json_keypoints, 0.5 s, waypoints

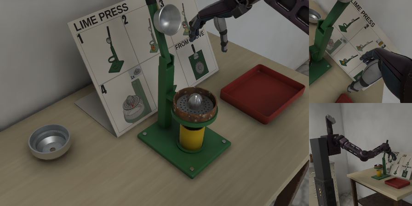R 514 -451 205, 0 0 -100, 100 1 0, 75, tips 13 -5 104, 18 82 106, 3 83 105, -10 83 102, -24 83 88. Base. Camera 191 207 630, 45 -61 -65, -80 -59 0
{"arm": {"points": [514.0, -451.5, 324.8, 466.5, -451.8, 204.8, 561.4, -451.1, 204.8], "thumb": [12.7, -4.7, 104.5], "index": [17.6, 82.3, 105.6], "middle": [3.3, 83.2, 105.4], "ring": [-10.5, 83.3, 102.4], "little": [-23.7, 83.4, 88.2]}, "base": [0.0, 0.0, 0.000]}

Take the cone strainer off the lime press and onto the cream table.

{"arm": {"points": [461.0, -369.3, 314.4, 436.1, -372.7, 194.4, 485.9, -366.0, 194.4], "thumb": [13.2, 21.1, 103.4], "index": [17.6, 64.0, 104.9], "middle": [3.4, 68.0, 104.9], "ring": [-10.5, 69.0, 102.4], "little": [-23.3, 71.7, 91.8]}, "base": [0.0, 0.1, 0.000]}
